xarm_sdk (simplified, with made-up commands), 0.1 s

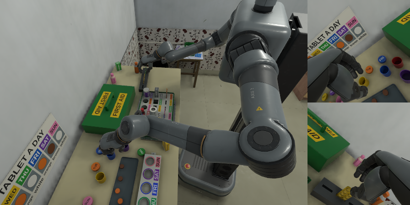R 594 -106 129, 23 9 -97, 91 33 24, 22, tips 17 27 124, 25 66 125, 6 66 125, -13 40 66. L 440 500 194, 0 0 -100, -95 -30 0, 29, tips 17 -24 124, 26 -70 125, 6 -69 125, -13 -40 66. Base. Camera 147 749 833, 28 -63 -73, -92 -39 -2
right.set_servo_cartesian([594.5, -105.9, 129.3, 166.0, -0.3, 109.7])
right.set_gripper_position(198)
right.move_thumb(16.7, 27.3, 123.9)
right.move_index(25.3, 66.2, 124.6)
right.move_middle(5.6, 66.2, 124.7)
right.move_ring(-13.1, 40.2, 66.5)
left.set_servo_cartesian([440.4, 499.7, 193.6, 179.8, -0.1, -72.6])
left.set_gripper_position(257)
left.move_thumb(16.9, -24.0, 123.5)
left.move_index(25.6, -69.8, 124.8)
left.move_middle(5.6, -69.3, 125.0)
left.move_ring(-13.1, -39.9, 66.3)
base.move(0.0, 0.0, 0.0)

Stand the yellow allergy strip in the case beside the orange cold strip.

right.set_servo_cartesian([601.8, -109.2, 125.2, 165.4, 0.1, 109.4])
right.move_thumb(16.8, 27.2, 123.9)
right.move_index(25.0, 66.3, 124.6)
right.move_middle(5.6, 66.2, 124.6)
right.move_ring(-13.1, 40.2, 66.6)
left.set_servo_cartesian([440.2, 499.8, 193.4, 179.7, -0.1, -72.7])
left.set_gripper_position(256)
left.move_thumb(16.8, -23.8, 123.5)
left.move_index(25.8, -69.8, 124.8)
left.move_ring(-13.3, -40.2, 66.2)
